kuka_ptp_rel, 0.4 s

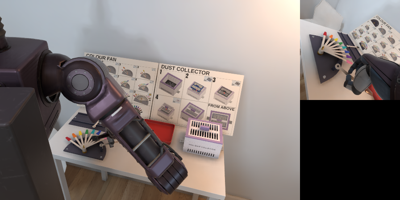R joints -20 40 -20 125 11 -53 27, 326 -174 55, 3 2 -100, 97 24 3, 0, tips 15 29 90, 16 46 92, 5 37 53, -8 35 49, -17 32 45. Torso joints 787. Base. Camera -359 -264 722, 83 -8 -55, -7 -100 5

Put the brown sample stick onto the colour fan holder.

PTP_REL {A1 6.60, A2 -8.02, A3 -7.37, A4 -1.87, A5 -4.08, A6 -4.71, A7 -3.20}
